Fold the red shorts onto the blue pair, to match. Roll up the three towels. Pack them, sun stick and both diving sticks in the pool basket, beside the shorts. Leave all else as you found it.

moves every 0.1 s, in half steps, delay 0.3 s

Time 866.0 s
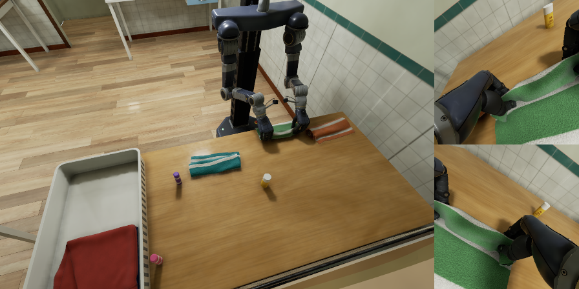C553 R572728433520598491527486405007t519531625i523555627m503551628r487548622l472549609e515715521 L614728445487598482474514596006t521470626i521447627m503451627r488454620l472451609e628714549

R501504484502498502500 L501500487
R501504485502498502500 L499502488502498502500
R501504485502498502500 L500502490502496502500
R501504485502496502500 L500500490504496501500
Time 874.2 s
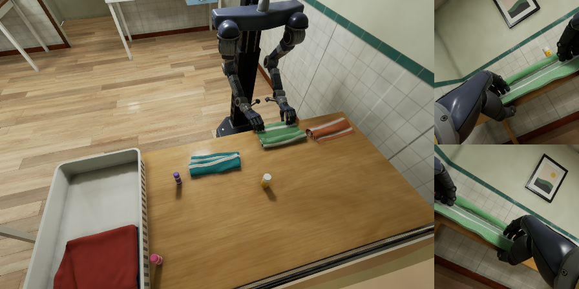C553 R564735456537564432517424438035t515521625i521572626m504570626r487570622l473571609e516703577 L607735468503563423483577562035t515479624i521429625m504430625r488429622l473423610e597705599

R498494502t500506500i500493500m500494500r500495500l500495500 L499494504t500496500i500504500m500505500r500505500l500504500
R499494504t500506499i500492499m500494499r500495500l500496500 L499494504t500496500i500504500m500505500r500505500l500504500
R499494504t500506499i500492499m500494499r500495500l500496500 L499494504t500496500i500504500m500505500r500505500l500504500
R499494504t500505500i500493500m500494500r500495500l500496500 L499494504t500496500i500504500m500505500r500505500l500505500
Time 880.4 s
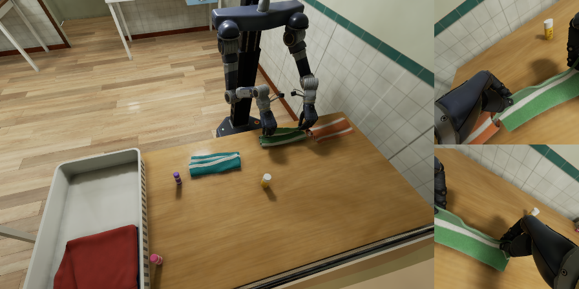C553 R572712427517598502520498402000t516538625i522550626m505548626r487547622l473549609e523708502 L616712436483598495480501598000t515462625i520448626m506451627r488453622l473451609e648697526

R501520487526504505500 L503518485526504505500
R500518492523502503500 L501518487523502503500
R501518494521502504500 L501520487521502504500
R501520494521502504500 L502520491521502504500
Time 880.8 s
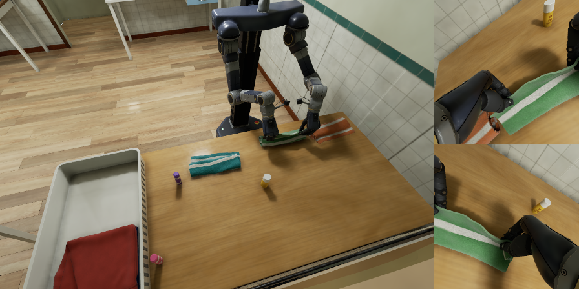C553 R573717423513596523517521404000t516538625i522550626m505548626r487547622l473549609e527702493 L617717431479596517483479596000t515462625i520448626m506451627r488453622l473451609e647690516

R501518496519502504500 L501516494519500502500
R500510498511502502500 L500510498511500502500
hold
R499498504500500500500
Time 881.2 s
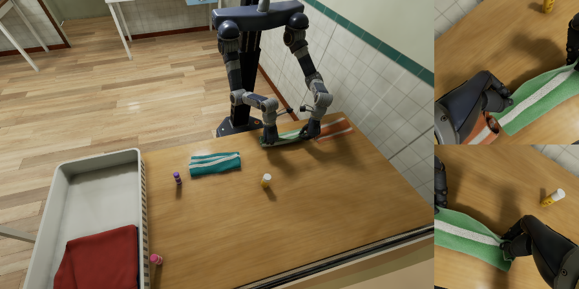C553 R574721422511591539515538408000t516538625i522551626m505548625r487547622l473549609e530697488 L617721429477591534486462592000t515462625i520448626m506451626r488453622l473451609e645684509

hold
hold
R498500500
hold
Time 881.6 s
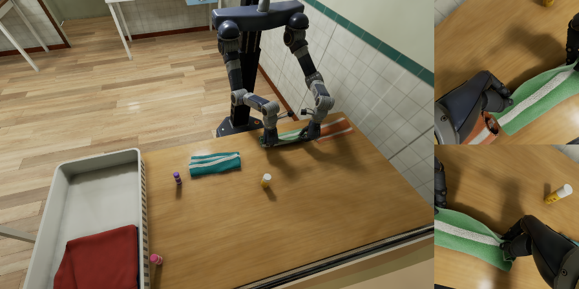C553 R574722422511590542514541410000t516538625i522551626m505548625r487547622l473549609e530697487 L617722429476590536486460590000t515462625i520448626m506451626r488453622l473451609e644683508

R496498501 L500498502
hold
hold
hold
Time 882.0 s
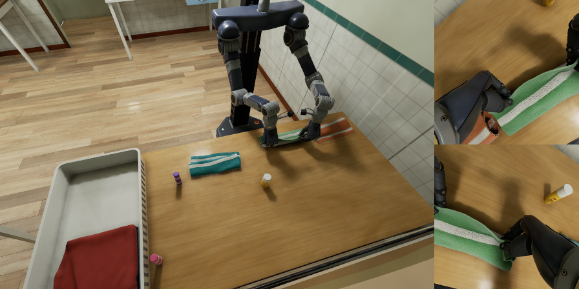C553 R573722422511590542514541410000t516538625i522551626m505548625r487547622l473549609e530697487 L617722429476590536486460590000t515462625i520448626m506451626r488453622l473451609e644683508

R500500502
Rt502530486i497483493m499494496r500503500l499503501 Lt503470486i500516493m499508495r499497500l499497501
R501502504t500510495i499502500m498508500r500511501l497511502 L497500507502500500500t501490495i501500499m498494499r499490501l497489502
R500502502t498486499i500519500m499521500r499522502l498523501 Lt499514499i500481500m498479499r498472502l498478502
R502500498498500498500t498477500i499521500m500525501r500522500l501525499 L498500500498502498500t499523500i500477500m499475500r500474500l500477500
R500498492496500499500t500475500i499522498m501517500r501515499 L499500496496502499500t499524500i499479499m500480499r501482499
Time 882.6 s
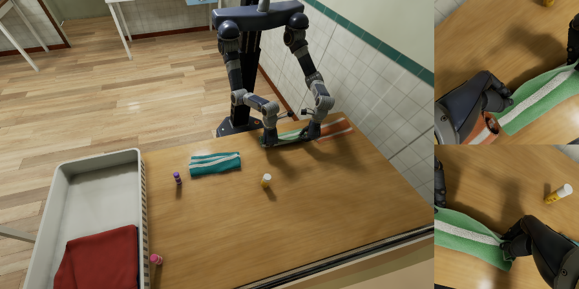C553 R573723422511590542514541410000t517538625i523552626m504549625r487551622l471553610e530697487 L617722429476590537486459590000t516462625i522447626m505449626r487449622l471447610e644683508

R500500490496500499500t500488500i499512499m501511500r501508499l502509499 L501502496496500499500t500512500r501493498l501492499
R502500489496500499500m500506500r500506499 L501504494496500499500l502494499
R502500489496500499500 L500502492494500499500i500499500m500499500l501496499
R501500487494500499500t500501500 L500502492t500499500
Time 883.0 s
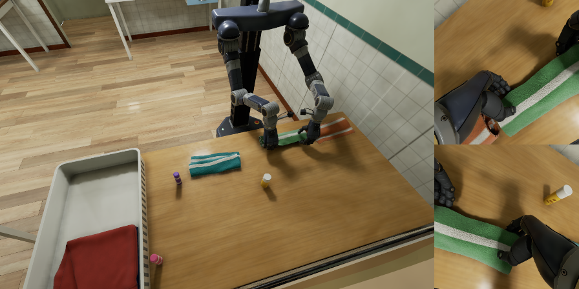C553 R574723420511591540514539409044t515516624i521576625m504574625r488573622l472578610e530697487 L617723428477591535486461591045t515484624i521424625m504424625r487423622l471424610e644684509

R499502488494500499500r500501500 L501502494496500499500
R501502487496500499500 L500502492494500499500
R501500487496500499500 L502502491
R501500487496500499500 L502502489496500499500e503492495
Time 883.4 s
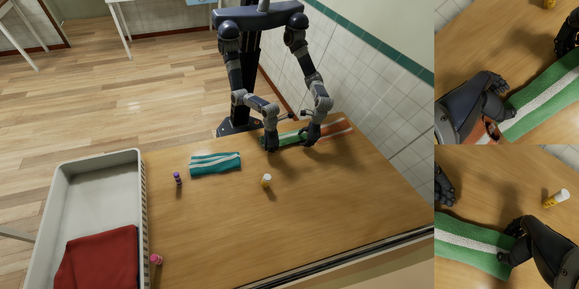C553 R574724417512592537515535407046t515516624i521577625m504577625r487577621l472579610e530696487 L618724426478592532486465592046t515484624i521422625m504423625r487422621l472420609e644684508

R501502487496500499500 L500500490494500499500
R501502487494500499500 L502498491
R501500487494500499500 L502498491496500499500
R502498489496500499500 L500496492494500499500
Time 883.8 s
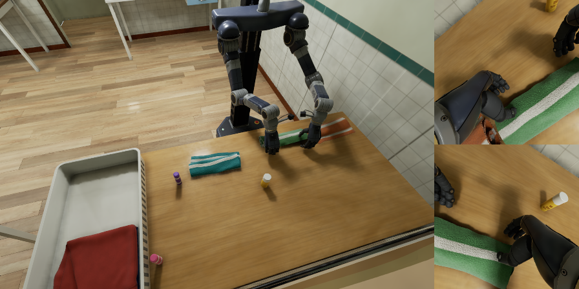C553 R575724414513593534515532406046t515517624i521577625m504577625r487577621l472579610e530695486 L618724423478593528486468594046t515484624i521422625m504423625r487422621l472420609e644683508

R500494490496500499500 L499494494
R501490494494500499500 L500488498494500499500
R499480496489500498500 L498480500489500498500
R500470500485500499500 L499470504485498497500
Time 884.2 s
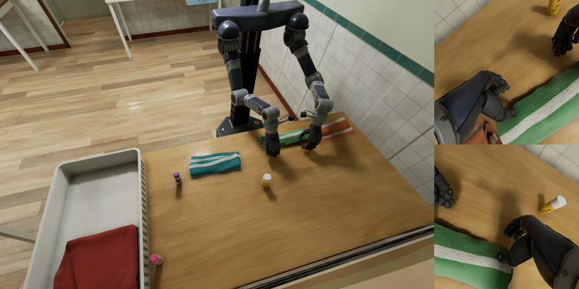C553 R575724410513594531515529405046t515517624i521577625m504577625r487577621l472579610e530695485 L619724421478594526486471595046t515484624i521422625m504423625r487422621l472420609e644683508

R499462504483500498500 L499462506483500498500
R499456506483500498500 L499458506483500498500
R499454504483500498500 L499454504483500498500
R500464502487500497500 L498464502487500499500
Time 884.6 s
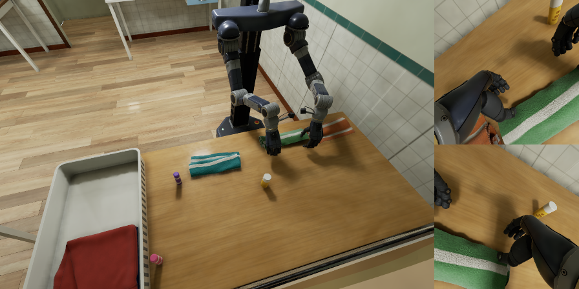C553 R576718409514597521515519403046t515517624i521577625m504577625r487577621l472579610e529697487 L618718421480597515485481597046t515484624i521422625m504423625r487422621l472420609e646685511

R500484502493500497500 L500482502494500499500
R498496502498500500500
hold
hold
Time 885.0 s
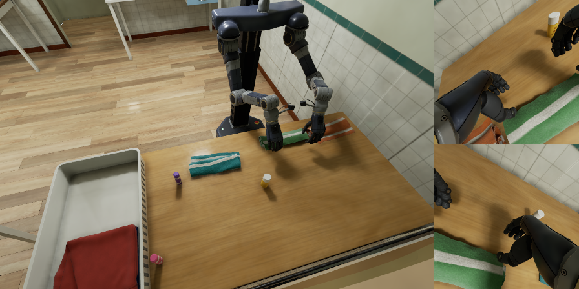C553 R576711409516598511515509402046t515517624i521577625m504577625r487577621l472579610e529698488 L619711420481598506485491598046t515484624i521422625m504423625r487422621l472420609e648686513

hold
hold
R501498504 L497498505
hold
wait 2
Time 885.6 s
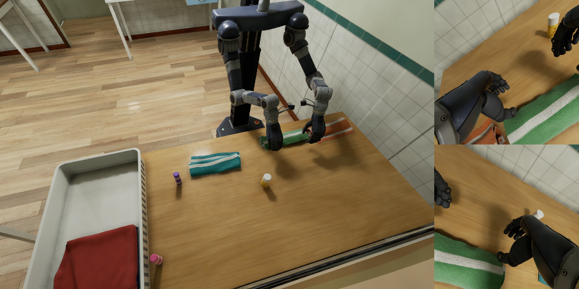C553 R576711410516598511515509402046t515517624i521577625m504577625r487577621l472579610e529698488 L618711421481598506485491598046t515484624i521422625m504423625r487422621l472420609e648687513

B501498500
B501492500
B501482500
B502473500
R490498500 B503465500
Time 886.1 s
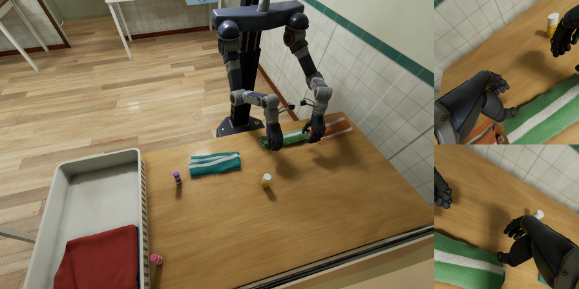C553 R575711410515598511515509402046t515517624i521577625m504577625r487577621l472579610e527698487 L618711421481598506485491598046t515484624i521422625m504423625r487422621l472420609e646687512

L494498499 B503457500
B504450501
B504445501
B504440500
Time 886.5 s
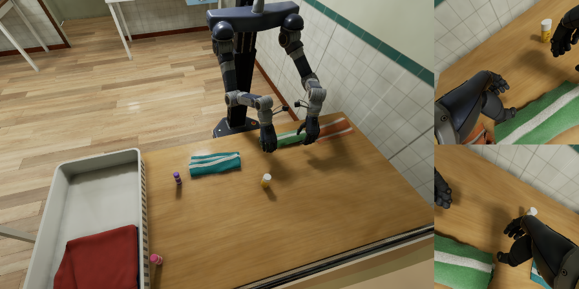C553 R563711405515598511515509402046t515517624i521577625m504577625r487577621l472579610e513698482 L605711416481598506485491598046t515484624i521422625m504423625r487422621l472420609e632686507

B505436500
B505434501
B505433501
B505433500
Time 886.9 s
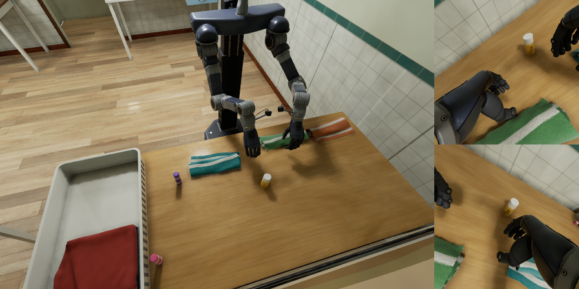C553 R539711397515598511516509402046t515517624i521577625m504577625r487577621l472579610e488698473 L582711408481598506485491598046t515484624i521422625m504423625r487422621l472420609e607686499

B505435500
B504438500
B504441500
B504446501
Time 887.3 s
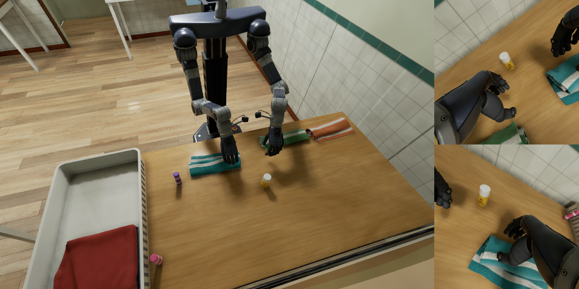C553 R511711387516598511516509402046t515517624i521577625m504577625r487577621l472579610e460698463 L553711398481598506485491598046t515484624i521422625m504423625r487422621l472420609e579687489

B504453501
B503460500
B502468500
B502477500
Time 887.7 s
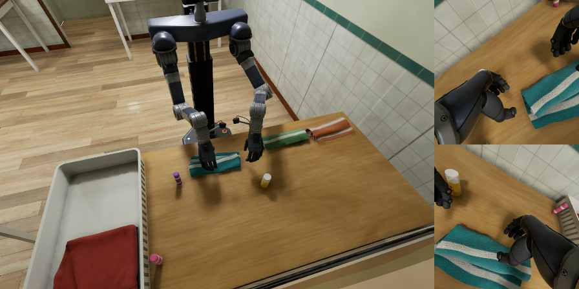C553 R487711378516598512516509402046t515517624i521577625m504577625r487577621l472579610e438698455 L529711389482598506484491598046t515484624i521422625m504423625r487422621l472420609e557687481

B501486500
B500494500
hold
hold
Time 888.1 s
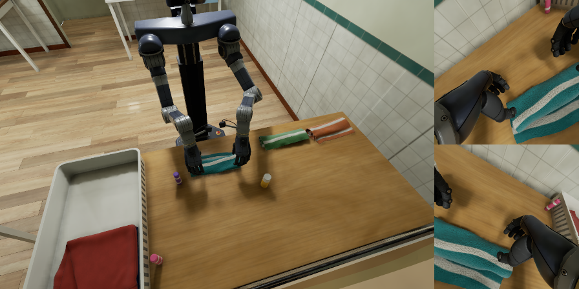C553 R474711374516598512516509402046t515517624i521577625m504577625r487577621l472579610e427698452 L517710385482598506484491598046t515484624i521422625m504423625r487422621l472420609e546687477

hold
hold
hold
R501510504504498501500t500503500i500499500m500499500r500499500l500499500 L496512501504496501500t500497500i500502500r500501500l500501500
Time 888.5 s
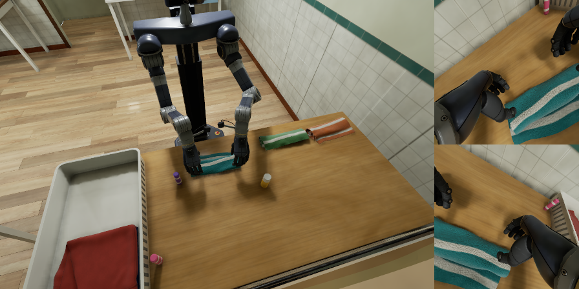C553 R475711374515598511516509402046t515517624i521577625m504577625r487577621l472579610e427698452 L517711385481598506484491598046t515484624i521422625m504423625r487422621l472420609e546687477

R504524507509496502500t500507499i500497500m500498499 L497524503509492502500t500492499i500504500m500502500
R504528507511494502500t500501500i500499500m500499500 L496528501511492502500t500497500i500501500m500501500
R502526508510494500500t500498500 L496528501511492502500t500502500
R499524504508496500500 L496526501508492500500
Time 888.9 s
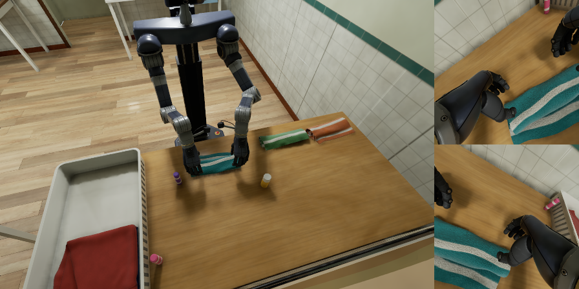C553 R474713374515598514517511402044t515518624i521577625m504577625r487577621l472579610e427698451 L517713385481598508482488598044t515482624i521424625m504423625r487423621l472421609e545687477

R498526502506496501500 L498524502506494501500
R500524502 L500524502
R500524502 L498524502500498500500
R498522502 L498524502
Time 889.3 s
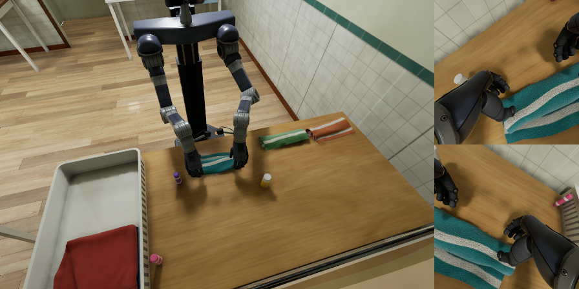C553 R475719375513597522521519404043t515518624i521576625m504576625r487577621l472578610e427697451 L516719385479597514477481595043t515482624i521424625m504424625r487423622l472421609e543687475

R498522502 L498520502
R498520502 L498518502
R500516502500500500500 L500518502
R500514502 L500514502
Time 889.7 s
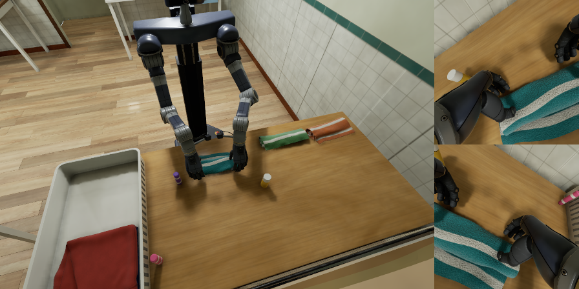C553 R475725375513597523521519404043t515518624i521576625m504576625r487577621l472578610e426699453 L516725385478597515475480595043t515482624i521424625m504424625r487423622l472421609e542689476

R498512502 L498512502
R498508502 L498508502
hold
Rt499500500
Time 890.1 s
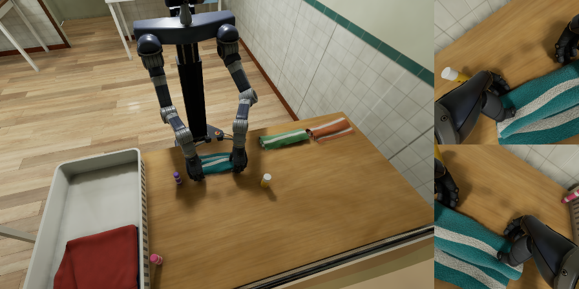C553 R475728375513597523521520404044t515517624i521576625m504576625r487577621l472578610e426700453 L516728385478597515476480595043t515482624i521424625m504424625r487423622l472421609e541690477

hold
hold
Rt498500500
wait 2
R498502502
hold
Rt498500500
hold
Lt500501501
Rt497501500
Rt498504500i500496500m500496500r500496500l500497500 Lt500496500i500504500m500504500r500504500l500505500
R498502502502500502500t499505500m500495500r500495500 L500502500502500500500t500494500i500505500r500505500l500506500
R498502502505500503500t500505500i500496500m500495500r500495500l500497500 L500502500504500501500i500505500m500504500r500505500l500506500
R498502500504500501500t500504500i500496500m500495500r500495500l500496500 L500500500505500503500t500494499i500505500m500504500r500505500l500506500
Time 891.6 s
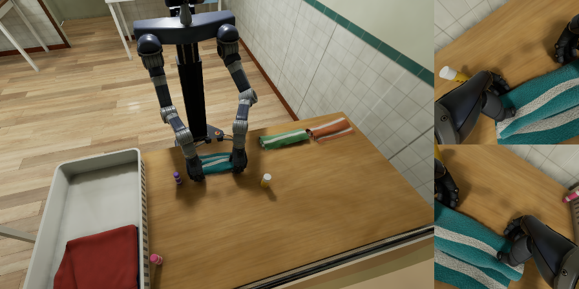C553 R475729375513596523521520404043t515518624i521576625m504576625r487576621l472578610e426700454 L516729385478597515476480595043t515482625i521424625m504424625r487423622l472421609e541690477

R500502500506500501500t499504500i500496500m500495500r500495500 L500500500505500503500t500493499i500505500m500504500r500505500l500505500
R500500500509500502500t499505500i500496500m500495500r500495500l500496500 L500500500506500501500i500505500m500504500r500505500l500505500
R500500500509500502500t499505500i500496500m500495500r500495500l500496500 L500500500508500500500i500505500m500504500r500505500l500505500
R500500498509500502500t500506500i500496500m500495500r500495500l500495500 L500502498509500502500t499495500i500505500m500504500r500505500l500505500
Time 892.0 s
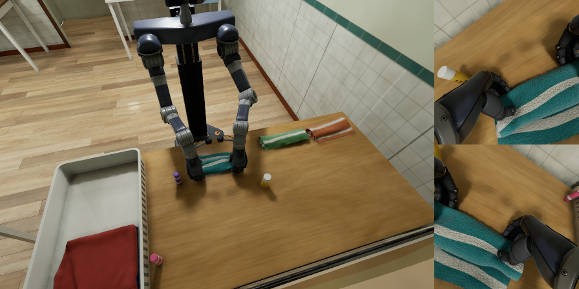C553 R475729376512596526521523405034t516521625i521570625m504569625r487570621l472573610e427698452 L516729385477596518476476594033t515478625i521431625m504430625r487430622l472430609e541688475

R500502500511500502500t500507500i500496500m500495500r500495500l500495500 L502502498511500504500i500505500m500505500r500505500l500505500
R500502500513500501500t500507499i500496500m500494500r500495500l500494500 L502502500513500503500t500494500i500505500m500505500r500505500l500505500
R500502500513500503500t499508499i500495500m500494500r500495500l500494500 L500500500513500503500t500493500i500506500m500505500r500505500l500505500
R498500500511500504500t500508499i500495500m500494500r500495500l500494500 L500500500511500504500t500493500i500506500m500505500r500505500l500505500
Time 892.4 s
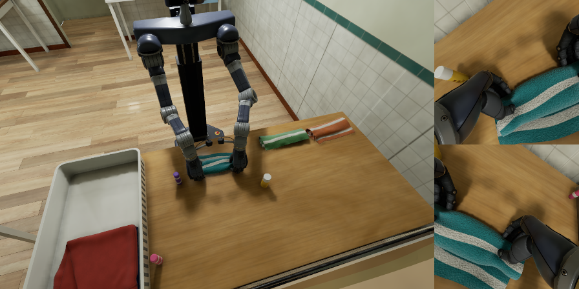C553 R475729375510594534520531407025t516524625i521565625m504563626r487563621l472568610e429694448 L516729385476594525476470592025t515475625i521437626m504434625r487436622l472436609e539685472

R500500500507500503500i500495500m500494500r500495500l500494500 L498500500509500502500t500492499i500506500m500505500r500506500l500505500
Rt500503500i500494500m500494500r500495500l500494500 L498500502t500491499i500506500m500506500r500506500l500505500
R498500502502500500500i500494499m500494499r500495500l500494500 Lt500491499i500507499m500506499r500506500l500505500
Rt500503499i500494499m500493499r500495500l500494499 Li500508498m500507499r500506500l500505500
